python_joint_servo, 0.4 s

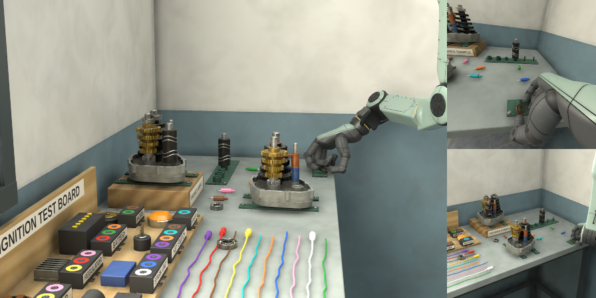R joints 66 -10 98 44 -77 -38, 369 -219 5, 20 43 -88, 91 -42 0, 21, tips 22 29 129, 23 84 130, 8 52 89, -14 48 80. Torso joints 788. Base. Camera 430 1606 457, 12 -97 -21, -99 -13 0
arm.servo_j([1.155, -0.168, 1.709, 0.775, -1.348, -0.662])
arm.gripper.move(0.021)
arm.move_thumb(0.022, 0.029, 0.129)
arm.move_index(0.023, 0.084, 0.130)
arm.move_middle(0.008, 0.052, 0.089)
arm.move_ring(-0.014, 0.048, 0.080)
torso.move(0.788)
base.move(0.000, 0.000, 0.000)

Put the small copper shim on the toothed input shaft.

arm.gripper.move(0.012)
arm.move_thumb(0.022, 0.033, 0.129)
arm.move_index(0.023, 0.075, 0.130)
arm.move_middle(0.008, 0.052, 0.090)
arm.move_ring(-0.013, 0.048, 0.079)
